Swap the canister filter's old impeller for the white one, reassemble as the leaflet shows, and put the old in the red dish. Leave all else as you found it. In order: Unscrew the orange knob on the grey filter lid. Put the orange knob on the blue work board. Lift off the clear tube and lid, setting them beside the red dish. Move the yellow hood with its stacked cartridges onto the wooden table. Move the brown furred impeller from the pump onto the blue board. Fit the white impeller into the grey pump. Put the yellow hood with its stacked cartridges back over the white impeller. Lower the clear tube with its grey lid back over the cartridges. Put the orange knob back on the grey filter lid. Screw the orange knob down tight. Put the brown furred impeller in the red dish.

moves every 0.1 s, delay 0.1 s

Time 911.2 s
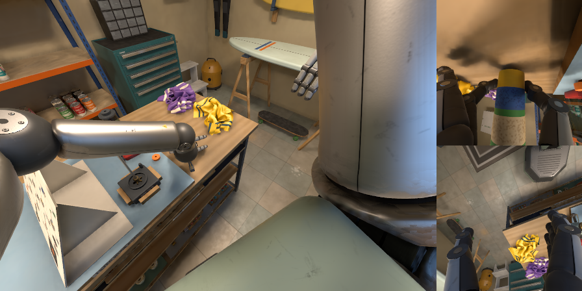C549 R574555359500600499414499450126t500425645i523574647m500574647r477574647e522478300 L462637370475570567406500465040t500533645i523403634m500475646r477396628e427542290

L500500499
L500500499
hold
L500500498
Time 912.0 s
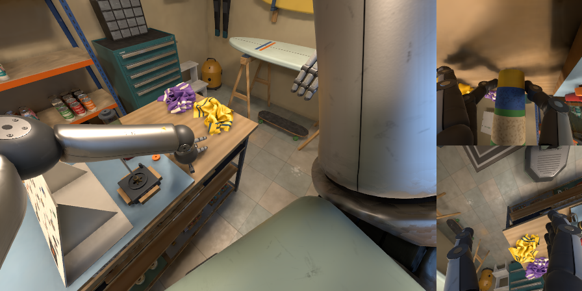C549 R574555359500600499414499450126t500425645i523574647m500574647r477574647e522478300 L462638370476570567406500466040t500533645i523403634m500475646r477396628e426545290

hold
L500499498
hold
hold
hold
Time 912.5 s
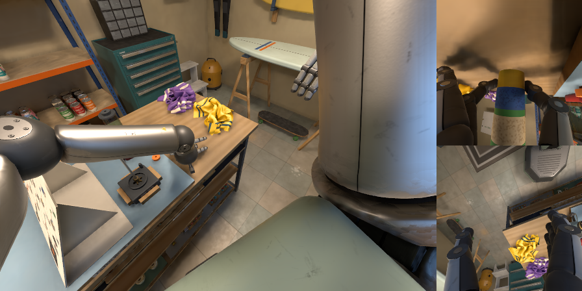C549 R574555359500600499414499450126t500425645i523574647m500574647r477574647e522478300 L462639370476570567406500466040t500533645i523403634m500475646r477396628e426546290

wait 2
L499499499
hold
L500500498
L500500498
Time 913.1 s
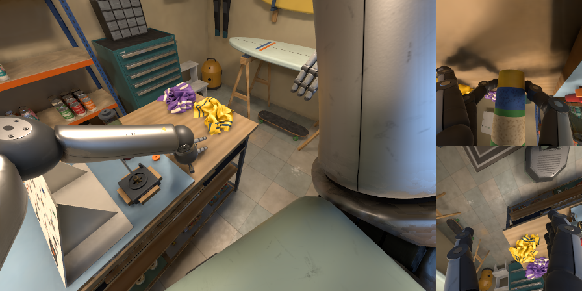C549 R574555359500600499414499450126t500425645i523574647m500574647r477574647e522478300 L462639370476570567406500466040t500533645i523403634m500475646r477396628e426546290

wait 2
Lt500488498i500497498m500518495
L500500499500499500500t500501500i500499500m500501500
Lm500499500
Li500501501
Lt500500499
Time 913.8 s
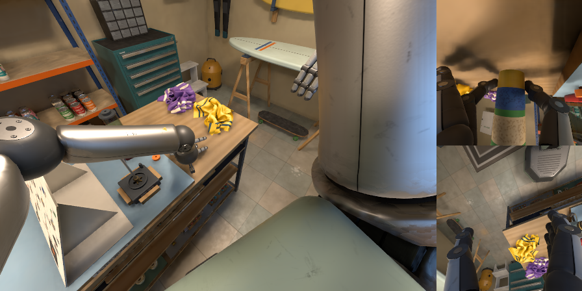C549 R574555359500600499414499450126t500425645i523574647m500574647r477574647e522478301 L462639370475570567406500465043t500535645i523402634m500474647r477396628e426546290

L500500498500499500500t500501500m500499500
L501498494500500500500t500505500m500495500
L503496490500501500500t500509500i500497497m500487500
L504492486t500509500i500496496r500501501
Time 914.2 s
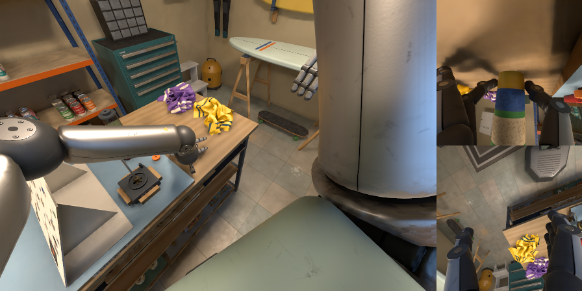C549 R574555359500600499414499450126t500425645i523574647m500574647r477574647e522478300 L462639370475570566407500464046t500536645i523403634m500473647r477396628e426546290

L505490481499500499500t500505500i500496496m500492500
L503485476497498499500t500501500i500496497
L500480470496496499500t500498500i500493494
L495477462495495498500e493479495
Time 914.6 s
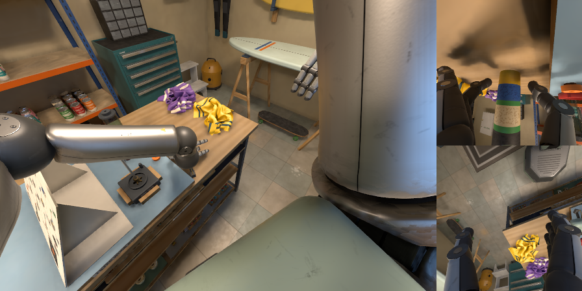C549 R574555359500600499414499450126t500425645i523574647m500574647r477574647e522478300 L464635362476572565407501464065t500543645i523403634m500461647r477397629e424543289

L488477456495493498500t500498500i500496496e495464492
L481479453495492498500i500499499e497453488
L476482453494492498500e499449484
L471485455495492498500e496451480
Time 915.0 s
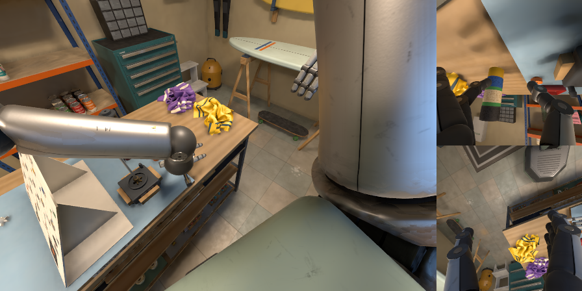C549 R574555359500600499414499450126t500425645i523574647m500574647r477574647e522478300 L460626344473577558410501456063t500542645i523398629m500461647r477397629e422529285

L467488457495493498500e486466479
L462491460495493498500e472479477
L461493464496494498500e466488477
L465496471497495498500e469493479
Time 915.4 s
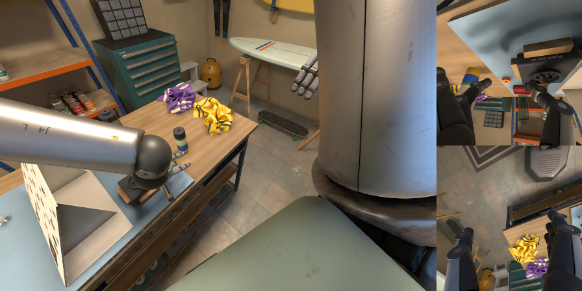C549 R574555359499600499414499450126t500425645i523574647m500574647r477574647e522478301 L446620326470581550415501447063t500541645i523397629m500461647r477397629e415513276

L473499479498496499500e474497483
L482500486
L491500492499499500500
L497500496
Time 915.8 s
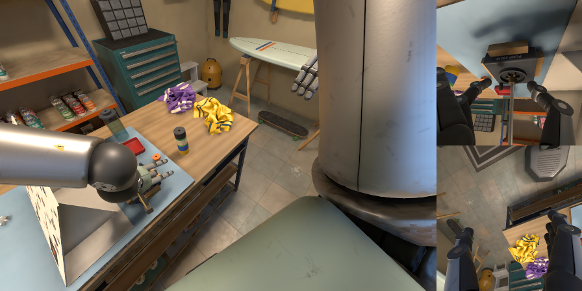C549 R574555359500600499414499450126t500425645i523574647m500574647r477574647e523478301 L435620317469583546418501443063t500541645i523397629m500461647r477397629e405511269

L499500498
hold
hold
hold
L497502503500502500500t500497500m500503500
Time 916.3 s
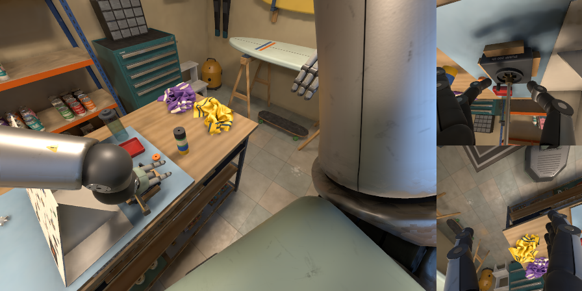C549 R574555359500600499414499450126t500425645i523574647m500574647r477574647e523478301 L434620316469584545418501442063t500541645i523397629m500461647r477397629e404512268

L494505507500504500500t500493500m500507500
L490508510500506501500t500490500m500510500
L489510512500507501500t500488500m500512500
L490509511t500488500m500512500
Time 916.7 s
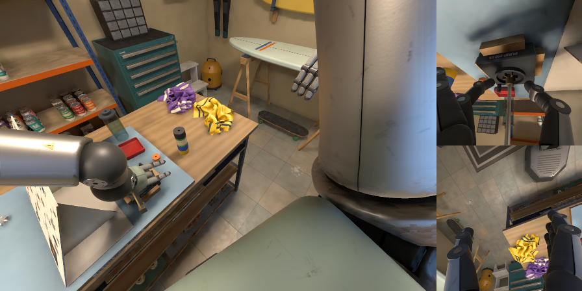C549 R574555359500600499414499450126t500425645i523574647m500574647r477574647e523478301 L431623320471584547415500448049t500535645i523397629m500468647r477397629e400514267

L492506509501502500500t500488500m500512500
L496504505501500500500t500488500m500512500
L498502502t500488500m500512500
Lt500498499m500503499
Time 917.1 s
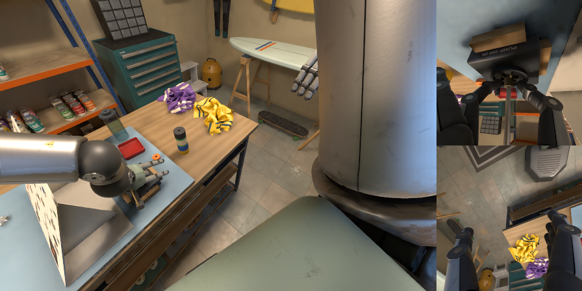C549 R574555359500600499414499450126t500425645i523574647m500574647r477574647e523478301 L428626323472583548413500450022t500522645i523397629m500482647r477397629e397518266

Lt500495498i500503502m500507497r500503503
L500499499t500491497i500506505m500513495r500506505
L500499499500501500500i500506505m500513495r500506505
Li500506505m500512496r500506505
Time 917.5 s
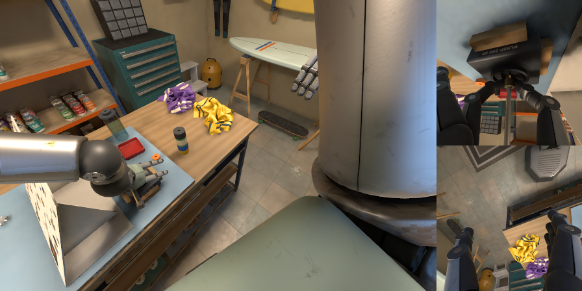C549 R574555359500600499414499450126t500425645i523574647m500574647r477574647e523478301 L428626324472583548413500450013t500517644i523401632m500487646r477401632e397518266

Li500506505r500506505
Li500507505r500506505
Li500507504r500506505
L500498499i500506504m500512495
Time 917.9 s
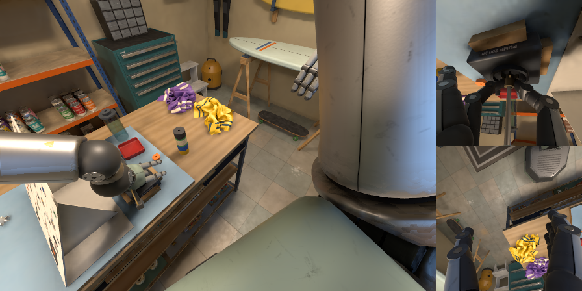C549 R574555359500600499414499450126t500425645i523574647m500574647r477574647e523478301 L428626324472583548413500451012t500517644i523407637m500487646r477407637e396518266

L500494499i500507504
L500488498i500507504e500490495
L500477498e500483490
L500466498e499479484
